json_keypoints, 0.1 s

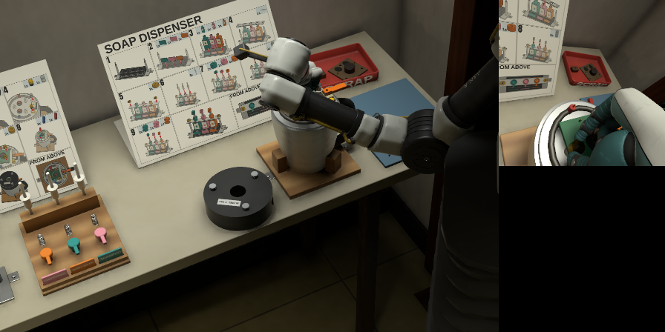R 470 -341 1002, 11 -1 -99, -15 -99 0, 4, tips 14 34 124, 16 61 125, 6 44 66, -10 41 58, -22 40 53. Base. Camera 202 1001 2150, 19 -69 -70, -98 -20 -7
{"arm": {"points": [457.4, -339.1, 1121.1, 472.3, -328.8, 1001.9, 468.6, -352.3, 1001.8], "thumb": [14.5, 33.6, 123.8], "index": [16.2, 60.9, 125.1], "middle": [6.2, 43.8, 65.6], "ring": [-9.8, 40.8, 58.1], "little": [-21.5, 39.9, 52.7]}, "base": [0.0, 0.0, 0.000]}

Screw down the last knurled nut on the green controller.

{"arm": {"points": [458.1, -342.6, 1123.2, 469.7, -327.2, 1004.0, 472.3, -353.9, 1003.8], "thumb": [15.5, 30.6, 123.8], "index": [16.2, 62.9, 125.1], "middle": [6.1, 43.9, 66.7], "ring": [-9.9, 41.0, 59.3], "little": [-21.3, 39.9, 53.9]}, "base": [0.0, -0.2, 0.000]}
